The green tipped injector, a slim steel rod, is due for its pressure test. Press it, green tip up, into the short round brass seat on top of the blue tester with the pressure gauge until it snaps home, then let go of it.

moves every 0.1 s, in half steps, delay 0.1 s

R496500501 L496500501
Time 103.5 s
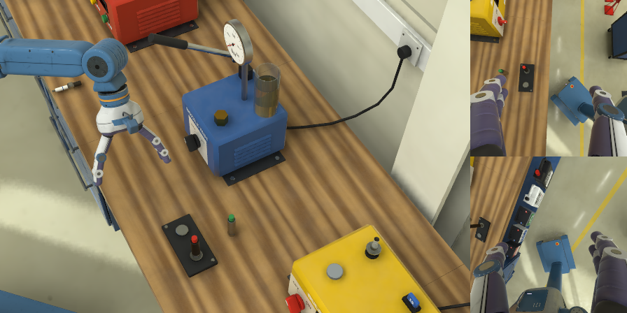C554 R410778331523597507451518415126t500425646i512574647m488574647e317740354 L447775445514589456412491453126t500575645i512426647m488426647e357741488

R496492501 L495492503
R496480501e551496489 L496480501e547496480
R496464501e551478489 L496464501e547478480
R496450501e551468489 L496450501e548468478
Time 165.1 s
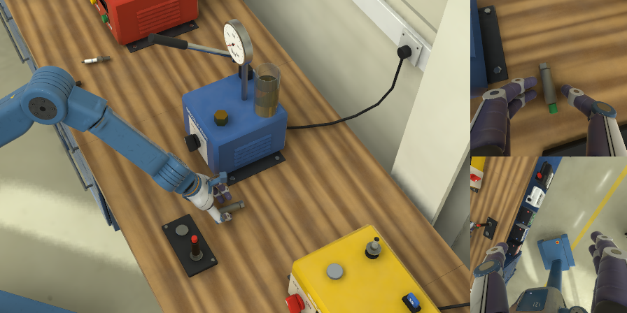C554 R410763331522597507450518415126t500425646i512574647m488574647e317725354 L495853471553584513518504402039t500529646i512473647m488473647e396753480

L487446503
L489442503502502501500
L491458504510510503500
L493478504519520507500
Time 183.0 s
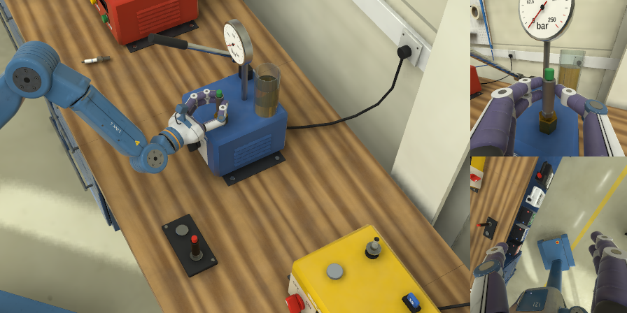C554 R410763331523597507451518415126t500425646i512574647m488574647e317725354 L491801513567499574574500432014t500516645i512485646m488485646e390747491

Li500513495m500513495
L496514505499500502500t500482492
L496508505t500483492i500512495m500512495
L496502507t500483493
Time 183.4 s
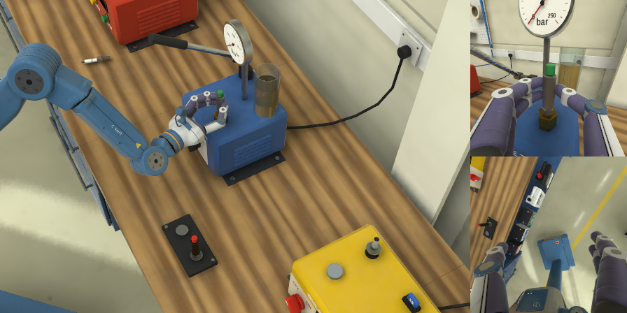C554 R410763331523597507451518415126t500425646i512574647m488574647e317725354 L491802513568499574574500432015t500517645i512485646m488485646e390748491

Li500512496m500512496
hold
hold
L496500505t500488495i500509497m500509497
L496496505t500496499i500503499m500503499
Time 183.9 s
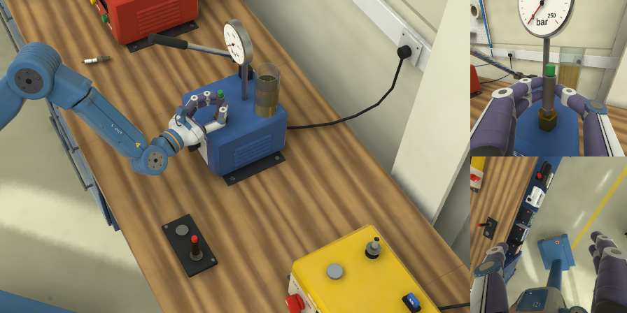C554 R410763331522597507451518415126t500425646i512574647m488574647e317725354 L491802513568500574574500432015t500517645i512485646m488485646e390747491

Lt500501500i500499500m500499500
Lt500503500i500497500m500497500
Lt500505500i500495500m500495500
Lt500517500i500482500m500482500
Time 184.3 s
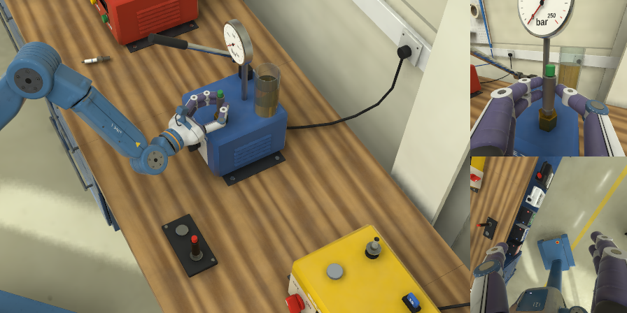C554 R410763331522597507450518415126t500425646i512574647m488574647e317725354 L491802513568500574574500432019t500519645i512483646m488483646e390747491

L495498505t500524500i500475500m500475500
Lt500519500
hold
hold
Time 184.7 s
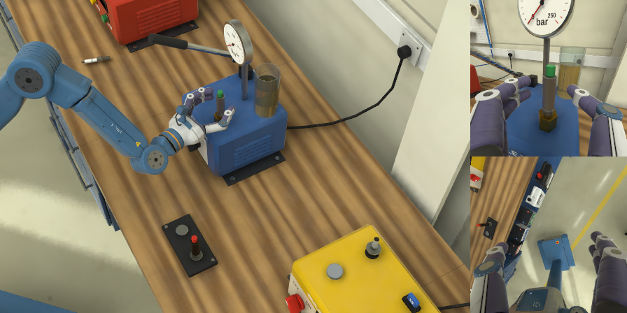C554 R410763331522597507450518415126t500425646i512574647m488574647e317725354 L491802513568500574574500432065t500542646i512460646m488460646e390747491

L488496497t500505500i500495500m500495500
L482492491t500508500i500492500m500492500
L472488480
L465482470
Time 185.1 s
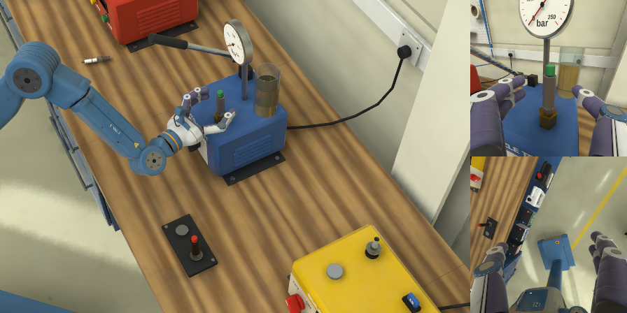C554 R410763331522597507450518415126t500425646i512574647m488574647e317725354 L490802512568500574574500432076t500547646i512454646m488454646e389746490

L457474459
L451468453
L447458450
L446452448
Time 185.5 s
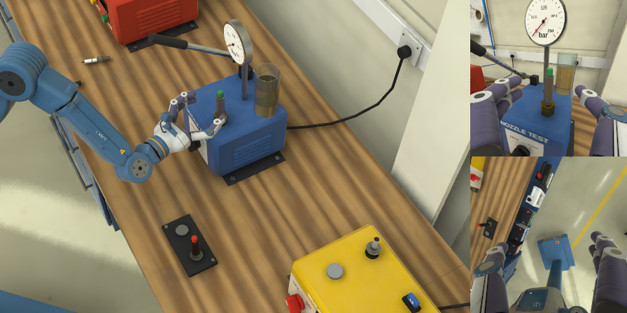C554 R410763331522597507450518415126t500425646i512574647m488574647e317725354 L482797503568500573573500432084t500551646i512450646m488450646e383740483

L452456456
L463464467
L478476482
L488486491
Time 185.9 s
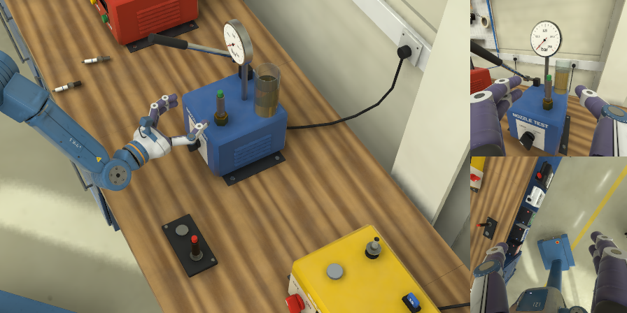C554 R410763331522597507450518415126t500425646i512574647m488574647e317725354 L473789493568500574574500432084t500551646i512450646m488450646e372732471

hold
hold
hold
hold
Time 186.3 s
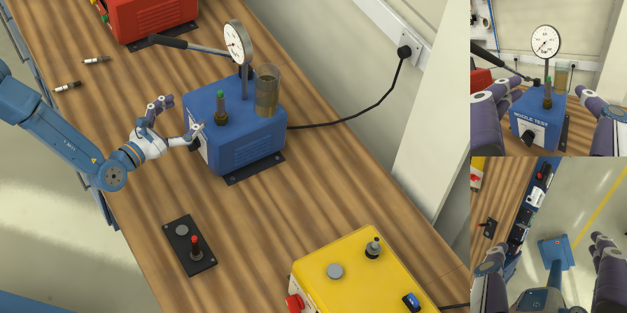C554 R410763331522597507450518415126t500425646i512574647m488574647e317725354 L472787492568500574574500432084t500551646i512450646m488450646e370731468

hold
hold
L498498501
hold
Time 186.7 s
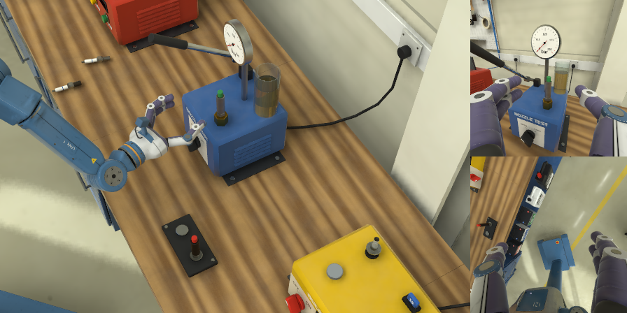C554 R410763331522597507451518415126t500425646i512574647m488574647e317725354 L472787492568500574574500432084t500551646i512450646m488450646e370731468

hold
hold
hold
hold
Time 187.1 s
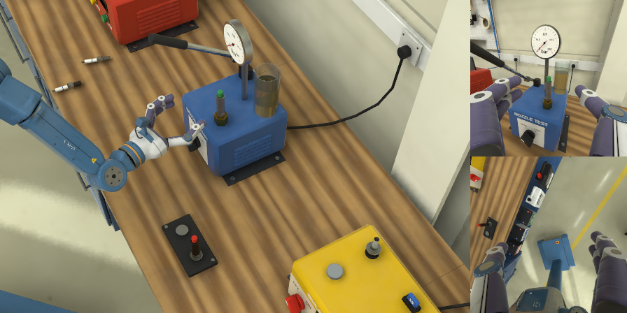C554 R410763331522597507450518415126t500425646i512574647m488574647e317725354 L472787492568500574574500432084t500551646i512450646m488450646e370732468

done
